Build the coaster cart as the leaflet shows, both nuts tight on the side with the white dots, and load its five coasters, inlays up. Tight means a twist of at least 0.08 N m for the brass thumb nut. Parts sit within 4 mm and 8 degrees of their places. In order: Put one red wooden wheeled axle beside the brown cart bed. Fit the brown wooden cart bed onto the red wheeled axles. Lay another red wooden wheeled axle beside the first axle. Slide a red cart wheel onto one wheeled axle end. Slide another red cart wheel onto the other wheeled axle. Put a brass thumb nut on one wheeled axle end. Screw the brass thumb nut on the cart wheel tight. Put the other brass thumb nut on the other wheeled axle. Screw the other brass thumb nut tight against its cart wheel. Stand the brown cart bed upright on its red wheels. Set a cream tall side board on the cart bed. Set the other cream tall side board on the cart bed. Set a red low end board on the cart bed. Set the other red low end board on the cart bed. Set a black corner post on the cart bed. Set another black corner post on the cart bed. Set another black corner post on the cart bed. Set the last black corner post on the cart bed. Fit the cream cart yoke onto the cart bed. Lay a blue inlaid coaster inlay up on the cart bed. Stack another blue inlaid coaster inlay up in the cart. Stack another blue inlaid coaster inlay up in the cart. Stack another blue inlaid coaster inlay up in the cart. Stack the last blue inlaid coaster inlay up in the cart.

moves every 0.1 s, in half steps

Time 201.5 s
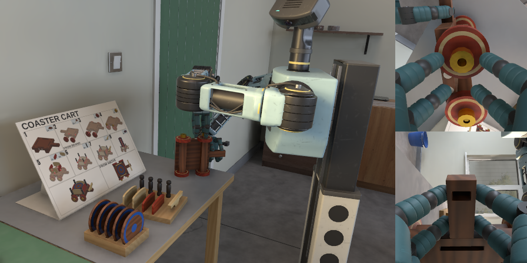C517 R525615562523500403500400500019t518483630i519518630m481518630r481483630e562557626 L507591552502600502516501401033t519525631i519476631m481480630r481520630e501540475

L504496491500456500500r500504501
L508496484500412500500
L512496479500380500500r500502500e493506486
L516498479500368500500m500499500
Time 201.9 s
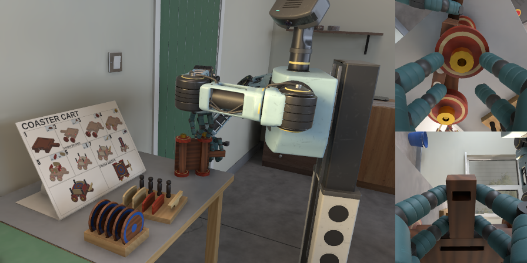C517 R525615562523500403500400500019t518483630i519518630m481518630r481483630e562557626 L508591550501600502554501416033t519525631i519476631m481476631r481524631e500540473

L518500483500366500500
L521500487500366500500
L523500491500366500500
L522498496500364500500
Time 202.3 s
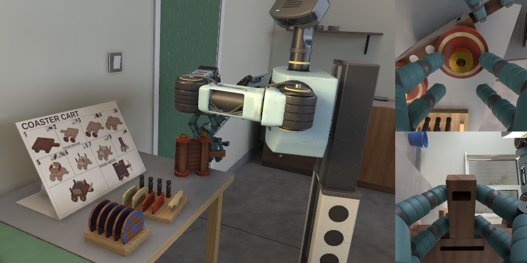C517 R525615562523500403500400500019t518483630i519518630m481518630r481483630e562557625 L511591548499600502598501481033t519525631i519476631m481476631r481525631e500540471

L522498500500364500500
L522498503500364500500
L522500507500366500500
L518500512500366500500
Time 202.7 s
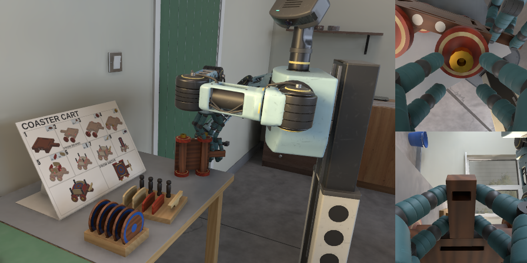C517 R525615562523500403500400500019t518483630i519518630m481518630r481483630e562557625 L515591549498600501581501558033t519525631i519476631m481476631r481525631e501539473

L516500516500366500500
L512498518500364500500
L507498519500364500500
L502498518500364500500
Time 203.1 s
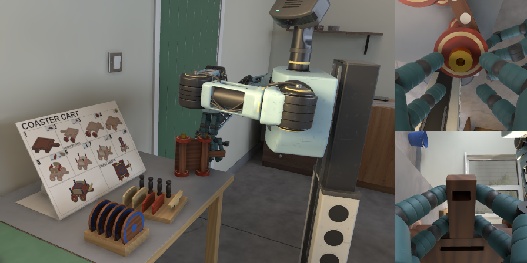C517 R525615562523500403500400500019t518483630i519518630m481518630r481483630e561557625 L517591552498600499514502599033t519525631i519476631m481476631r481525631e503539478

L498500518502366501500
L495500518501366503500
L492500516500366500500
L487498513500366500500
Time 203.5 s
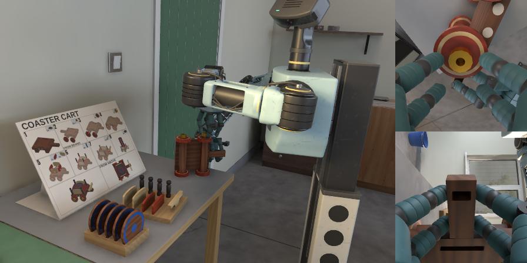C517 R525615562523500403500400500019t518483630i519518630m481518630r481483630e562557625 L516591556499600497438502578033t519525631i519476631m481476631r481525631e505538481

L484498509500366500500
L481498507501364503500
L480498501502364501500
L479498498502364501500e498504496
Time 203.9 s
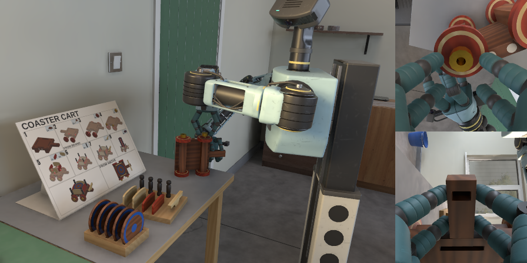C517 R525615562523500403500400500019t518483630i519518630m481518630r481483630e562557625 L513591558501600498402501519033t519525631i519476631m481476631r481525631e505538482

L481498492500366500500e496506492
L482500488500366500500e493504488
L484500484500366500500e491500484
L485500483500372500500e489502483
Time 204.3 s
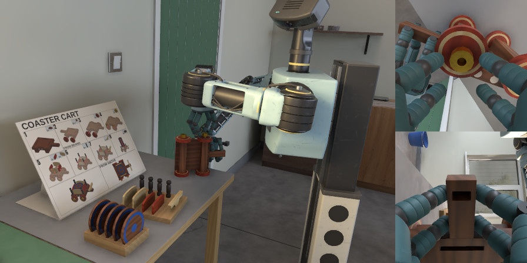C517 R525615562523500403500400500019t518483630i519518630m481518630r481483630e562558626 L509591556502600499425501434033t519525631i519476631m481476631r481525631e504538480

L493498486500410500500
hold
L501500496
hold
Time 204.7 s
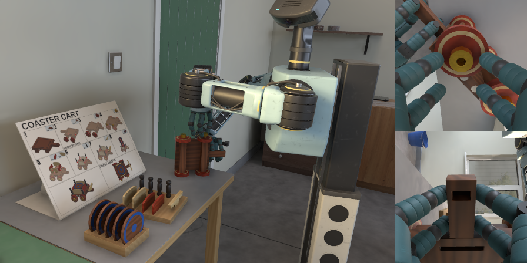C517 R525615562523500403500400500019t518483630i519518630m481518630r481483630e561557625 L508591555502600500456501410033t519525631i519476631m481476631r481525631e503538478

L501498498500500500500
hold
L502496497501500503500
L504494498499500504500t500495500i500506500m500506500r500495500
Lt500497500i500502500m500502500r500498500
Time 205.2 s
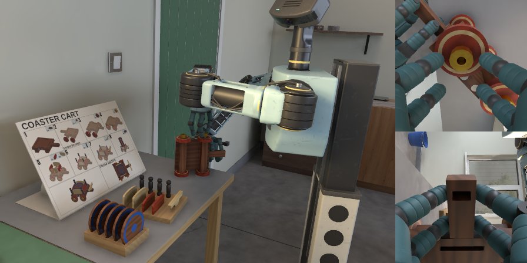C517 R525615562523500403500400500019t518483630i519518630m481518630r481483630e561557625 L508591555502600500456501410033t519525631i519476631m481476631r481525631e503538478

Lt500494498i500510497m500510497r500490497
Lt500496500i500505500m500505500r500496500
Lr500496501
Lt500503501i500497501m500502501r500498501
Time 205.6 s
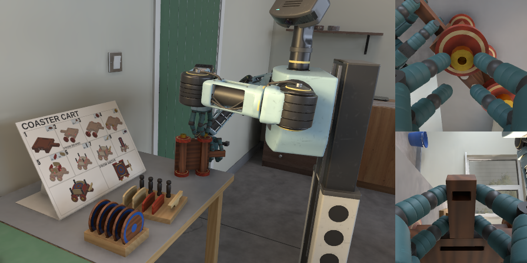C517 R525615562523500403500400500019t518483630i519518630m481518630r481483630e561557625 L508590555500600500456500410021t519519630i519482630m481483630r481518630e503537479

L503498499502508501500m500503501r500497501
L505500503502544501500t500497499i500505499m500503499r500496499
L511500509500588500500t500489497i500515495m500512495r500488495
L517500511500618500500t500484495i500523491m500519491r500481491
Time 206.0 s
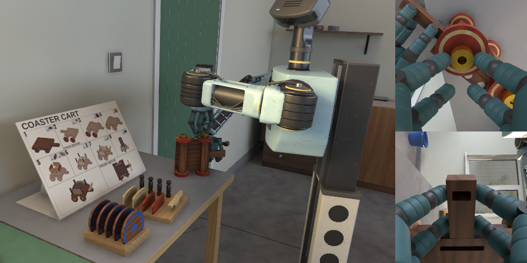C517 R525615562523500403500400500019t518483630i519518630m481518630r481483630e561557625 L508590556500600500437500422019t519518630i519483631m481488630r481513630e503538479

L519500511500632500500t499485494i500524489m500519490r500481490
L523500506500634500500t499485494i500524489m500513493r500487493
L523500501500636500500
L524500497500636500500m500512494r500488494
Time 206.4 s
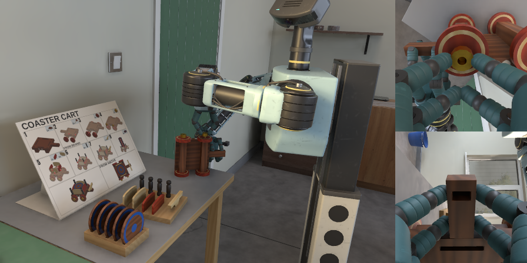C517 R525615562523500403500400500019t518483630i519518630m481518630r481483630e561557625 L512591558500600500401500490016t518517630i519484630m481495627r481506627e505538481

L523500494500636500500
L521500490500634500500
L519500486500634500500
L517498482501634498500
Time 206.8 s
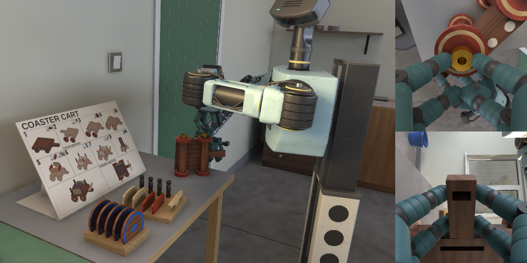C517 R525615562523500403500400500019t518483630i519518630m481518630r481483630e561557625 L515591557500600499418500557016t518517630i519484630m481495627r481506627e504538481

L513498480501634498500
L508500477500634500500
L506500477500636500500
L501500477500636500500e490510479
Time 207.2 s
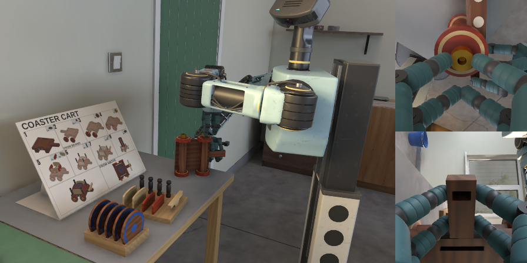C517 R525615562523500403500400500019t518483630i519518630m481518630r481483630e561557625 L517591554500600500485500599016t518517630i519484630m481495627r481506627e503538478

L498500477500636500500e490512479
L493500478500634500500
L489500481500634500500
L486500486500636500500
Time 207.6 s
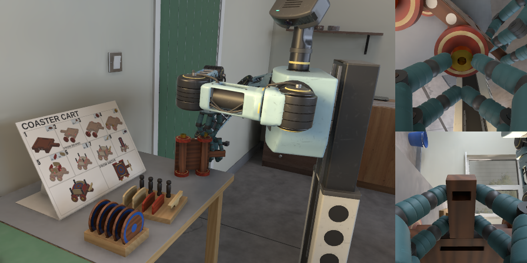C517 R525615562523500403500400500019t518483630i519518630m481518630r481483630e562557625 L515591550499600500569500573016t518517630i519484630m481495627r481506627e501539475

L483500489500636500500
L481500492500636500500
L480500494500634500500
L481500499500634500500
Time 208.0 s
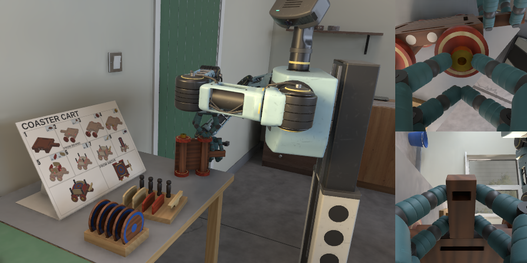C517 R525615562523500403500400500019t518483630i519518630m481518630r481483630e562557625 L512591548500600500600500500016t518517630i519484630m481495627r481506627e500539473

L481500504500636500500
L484498509500636500500i499524489
L485498512500636500500t501485495i499524489
L488500514500636500500i499524489
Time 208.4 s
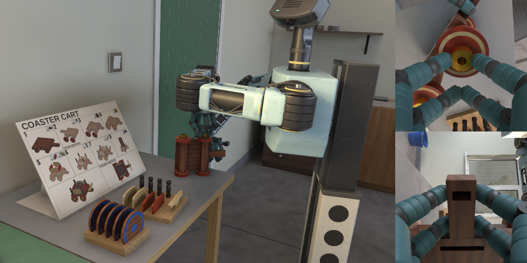C517 R525615562523500403500400500019t518483630i519518630m481518630r481483630e562557625 L509591550500600500569500428016t518517630i519484630m481495627r481506627e500539473

L492500516500628500500t500489496i499518492m500509495r500491495
L498500511500590500500t499496499i500506498m500503499r500497499
Lt499501500i500499500m500499500r500501500
L503500499502516501500t500503500i500497500m500497500r500503500
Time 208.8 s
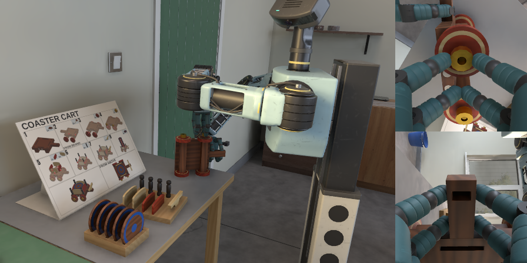C517 R525615562523500403500400500019t518483630i519518630m481518630r481483630e562557625 L507591552501600500518500402018t518518630i519483631m481494627r481507627e501539476

L501500498t500505500i500495500m500495500r500505500
Lt500508500i500493500m500488502r500512502
Lt500505500m500486503r500513503
Lt500502500i500497500m500488503r500511503
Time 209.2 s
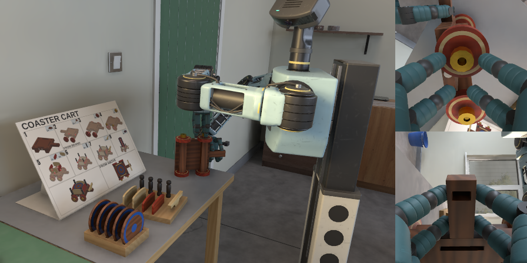C517 R525615562523500403500400500019t518483630i519518630m481518630r481483630e562557625 L507591552500600501516500401032t518525630i519477631m481484629r481516629e501540475

L502498497500492500500i500499500m500492502r500507502
L504496491500454500500r500504501
L508496484500412500500t500500501m500497501r500503501
L512496479500380500500
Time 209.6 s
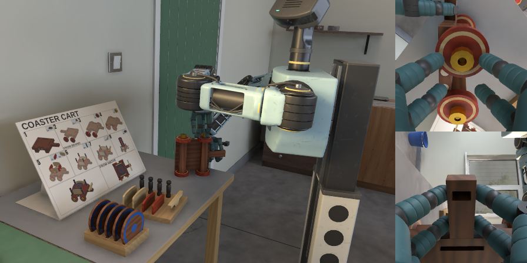C517 R525615562523500403500400500019t518483630i519518630m481518630r481483630e562557625 L508591551500600501537500407033t518525631i519476631m481477631r481523631e501539475

L513498480500368500500
L518498483500366500500e497504493
Re500502500 L521500487500366500500e498506496
L523500491500366500500
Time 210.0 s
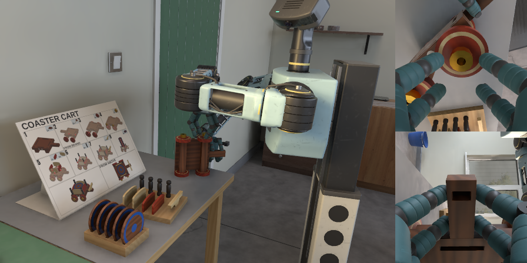C517 R525615562523500403500400500019t518483630i519518630m481518630r481483630e562557626 L510591549500600501592501462033t518525631i519476631m481476631r481524631e500540473

L522498496500364500500
L523500498500364500500
L522498503500364500500
L521500509500366500500
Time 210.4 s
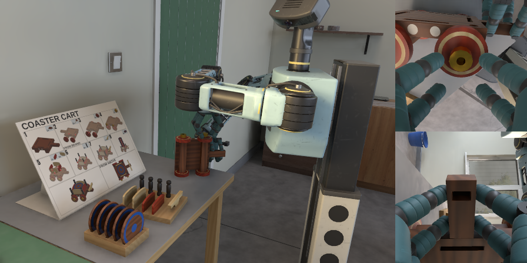C517 R525615562523500403500400500019t518483630i519518630m481518630r481483630e562557626 L514591549499600500591501541033t518525631i519476631m481476631r481524631e500539473

L518500512500366500500
L514500514500366500500
L512498515500364500500
L508498517500364500500
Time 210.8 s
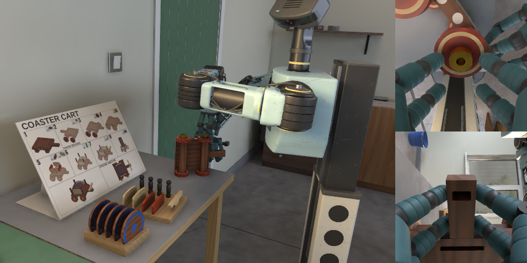C517 R525615562523500403500400500019t518483630i519518630m481518630r481483630e562557626 L516591551500600499534501594033t518525631i519476631m481476631r481524631e502538477

L504498519502366501500
L499498519502366501500
L495498518502366501500
L490498515500364500500e509502516
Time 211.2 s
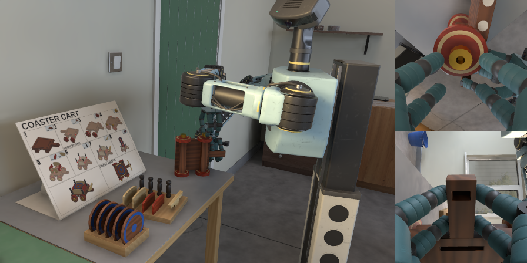C517 R525615562523500403500400500019t518483630i519518630m481518630r481483630e562557626 L516591555500600500455500589033t518525631i519476631m481476631r481524631e504538480

L487500513500364500500e507508514
L484500509500366500500e505508511
L481500507500366500500e504502508
L482500502500366500500
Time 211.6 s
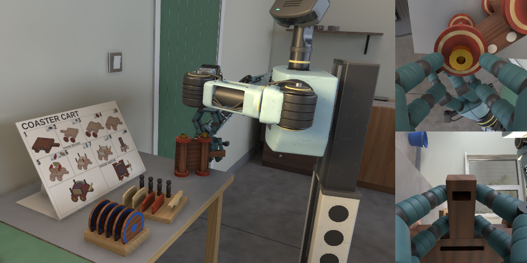C517 R525615562523500403500400500019t518483630i519518630m481518630r481483630e561557625 L513591557501600500404501529033t518525631i519476631m481476631r481524631e505538481

L481498497502366501500
L481498492501364503500
L482498488499364502500
L484498484500364500500
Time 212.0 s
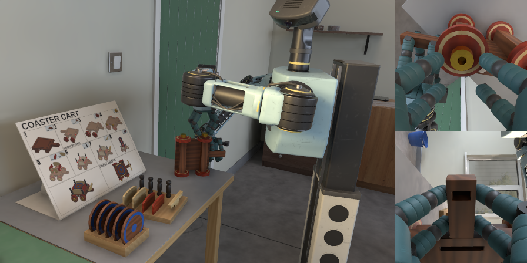C517 R525615562523500403500400500019t518483630i519518630m481518630r481483630e562557626 L510591557500600500413500450033t518525631i519476631m481476631r481524631e504538480

L487498484500374500500
L492500487500412500500
L498500492500454500500
L501498496
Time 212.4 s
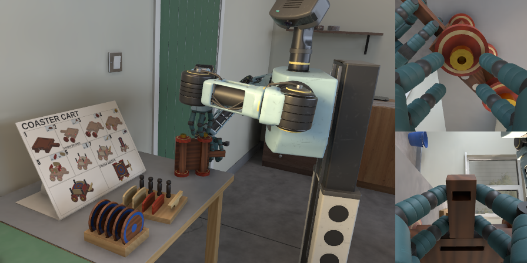C517 R525615562523500403500400500019t518483630i519518630m481518630r481483630e562557626 L508591555500600500453500412033t518525631i519476631m481476631r481524631e503537479

hold
hold
Rt500524490m500461474r500540471
Lt500493500i500505500m500506500r500494500
Lt500497499i500502499m500503499r500497499
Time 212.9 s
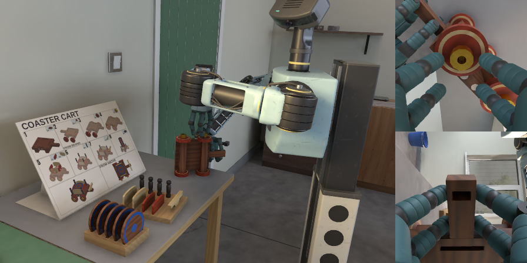C517 R525615562523500403500400500019t518483630i519518630m481518630r481483630e562557626 L508590555500600500456500410031t518524631i519477631m481476631r481523631e503537478

Lt500493498i500510498m500511497r500489497
Lt500494500i500504500m500505500r500495500
Lt500496501i500503501
Lt500502500i500497501m500502501r500498501
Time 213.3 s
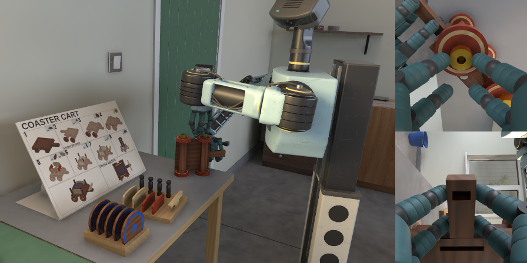C517 R525615562523500403500400500019t518483630i519518630m481518630r481483630e562557626 L508590555500600500456500410020t518518631i519482630m481484630r481516630e503537478

L503500499500506500500t500497499i500504499m500503499r500497499
L507500504500544500500t500491496i500513495m500512495r500488495
L512502508500588500500t500484494i500522491m500520491r500480491
L517500511500620500500t500484494i500523490m500519491r500481491
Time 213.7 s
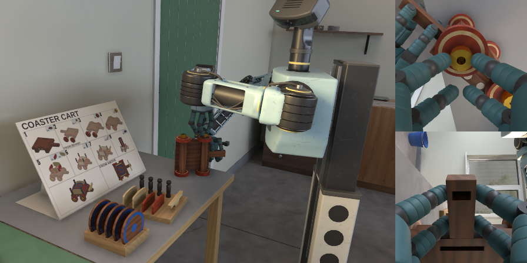C517 R525615562523500403500400500019t518483630i519518630m481518630r481483630e562557626 L508591556500600500437500422017t518516630i519483630m481493627r481507627e504537479

L519500511500632500500t500484494
L522500507500634500500i500523490
L523500501501634498500
L524500497501634498500
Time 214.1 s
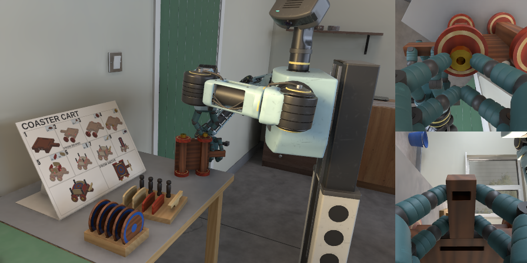C517 R525615562523500403500400500019t518483630i519518630m481518630r481483630e562557626 L512591558500600499401500490016t518516630i519483630m481494627r481505627e505537481

L523500494500636500500
L521500490502636501500
L520500484502634501500
L517500482500634500500
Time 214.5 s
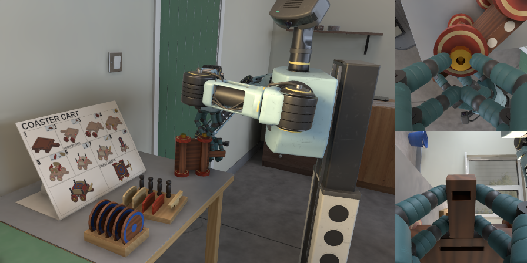C517 R525615562523500403500400500019t518483630i519518630m481518630r481483630e562557626 L515591557500600500424500565016t518516630i519483630m481494627r481505627e504538481

L513500480500634500500
L510500478500636500500
L504500476500634500500
L499500476500634500500
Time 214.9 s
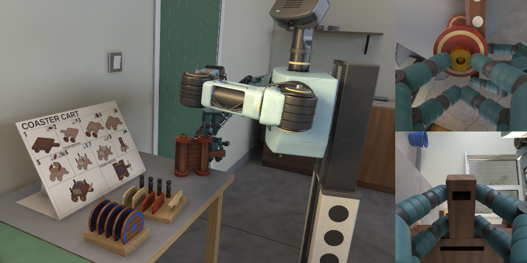C517 R525615562523500403500400500019t518483630i519518630m481518630r481483630e562557626 L517591553500600500495500600016t518516630i519483630m481494627r481505627e503538478

L497500476500634500500
L493500478500636500500
L489500481498636499500
L485500483498636499500
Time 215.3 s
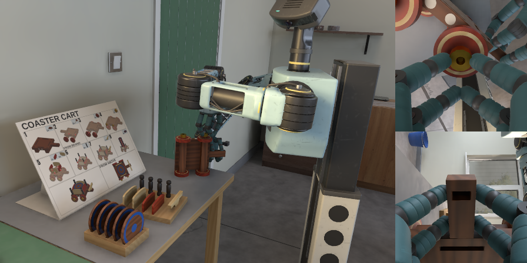C517 R525615562523500403500400500019t518483630i519518630m481518630r481483630e562557626 L516591550499600500561500579016t518516630i519483630m481494627r481505627e501538475

L483500486500634500500
L481500492500634500500
L481500497500634500500
L480500501500636500500
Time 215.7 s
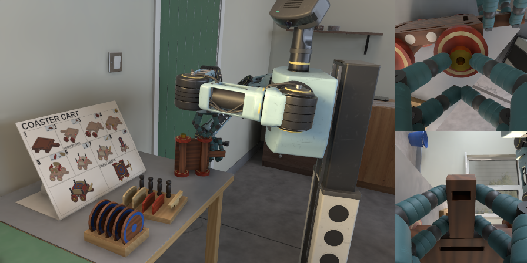C517 R525615562523500403500400500019t518483630i519518630m481518630r481483630e562557626 L513591548500600500599500510016t518516630i519483630m481494627r481505627e500539473

L481500504500636500500
L483500508500636500500
L486500510500634500500
L490500515500634500500
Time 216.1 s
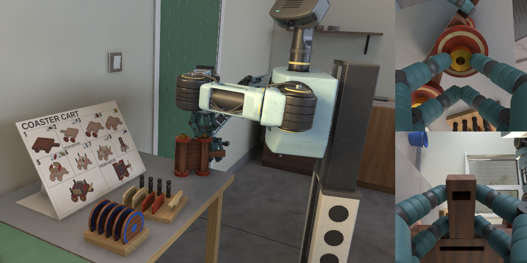C517 R525615562523500403500400500019t518483630i519518630m481518630r481483630e562557626 L509591550500600500569500428016t518516630i519483630m481494627r481505627e501539473

L492500516500628500500t500489496i500518493m500509496r500491496
L497500512500592500500t500496499i500506498m500503499r500497499
Lt500501500i500499500m500499500r500501500
Lt500503500i500497500m500497500r500503500
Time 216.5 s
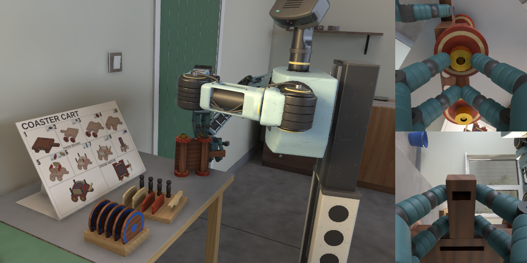C517 R525615562523500403500400500019t518483630i519518630m481518630r481483630e562557626 L507591552501600500517500401018t518517631i519482631m481493627r481506627e502539476

Lt500505500i500495500m500495500r500505500
Lt500508500i500492500m500488502r500512502
Li500495500m500487503r500513503
Lt500503501m500488503r500512503
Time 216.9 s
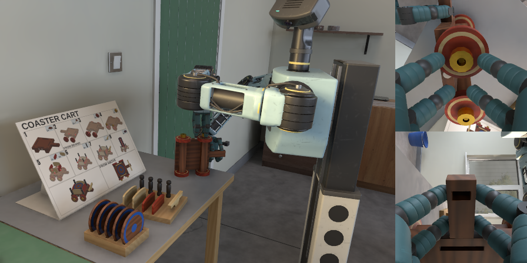C517 R525615562523500403500400500019t518483630i519518630m481518630r481483630e562557626 L508591552500600500516500401032t518524631i519476631m481484629r481516629e502539476

L502498497500492500500r500508502
L504496491500456500500t500499500m500495501
L507496483500412500500e495504489
L511496481502382501500e493506486
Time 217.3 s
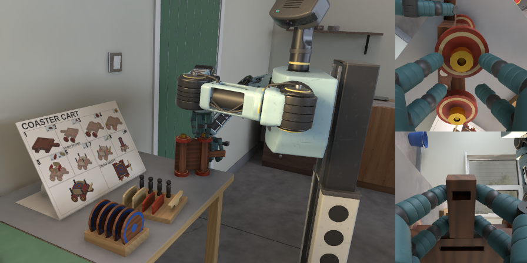C517 R525615562523500403500400500019t518483630i519518630m481518630r481483630e562557626 L508591552500600500530500404033t518524631i519475631m481477631r481523631e501539475

L513498480502368501500r500501500
L518498483500366500500
L521500487500364500500
L523500491500364500500
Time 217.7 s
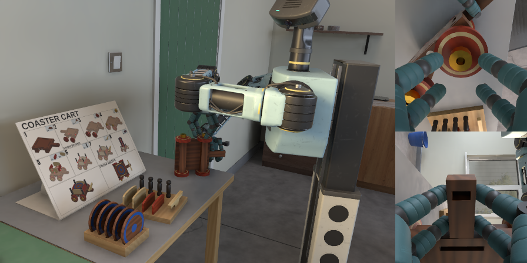C517 R525615562523500403500400500019t518483631i519518630m481518630r481483630e562557626 L510591549500600500588500452033t518524631i519475631m481476631r481524631e500540473

L522500496500366500500
L523500498500366500500
L522498503500366500500
L521498509500364500500
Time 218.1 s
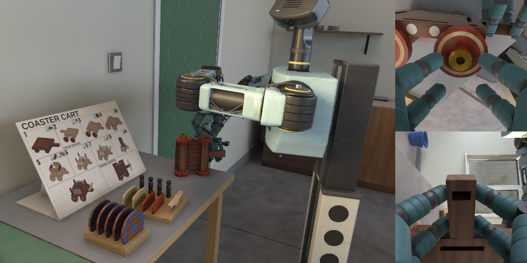C517 R525615562523500403500400500019t518483631i519518630m481518630r481483630e562557626 L514591549500600500595500531033t518524631i519475631m481476631r481524631e500539473

L518498512500364500500
L514500514500364500500
L512500515500366500500
Rt501525488 L508498517500366500500
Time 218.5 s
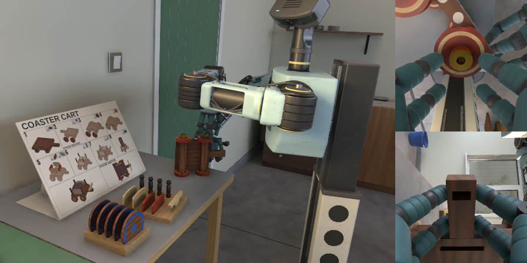C517 R525615562523500403500400500019t518483631i519518630m481518630r481483630e562557626 L516591551500600499543501590033t518524631i519475631m481476631r481524631e502539476

L504498519502366501500
L499498519502364501500
L495500518502364501500
L490500515500364500500e509502516
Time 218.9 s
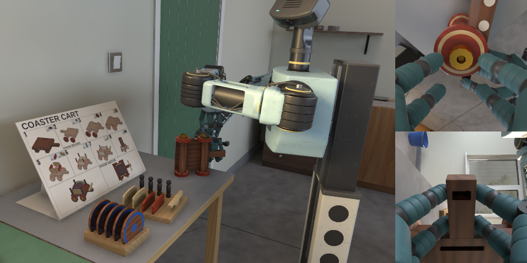C517 R525615562523500403500400500019t519483630i519518630m481518630r481483630e562557626 L516591555500600500455500589033t518524631i519475631m481476631r481524631e504538480

L487498513500366500500e507508514
L484498509500366500500e507502512
L481498507500366500500e504500508
L482500502500366500500
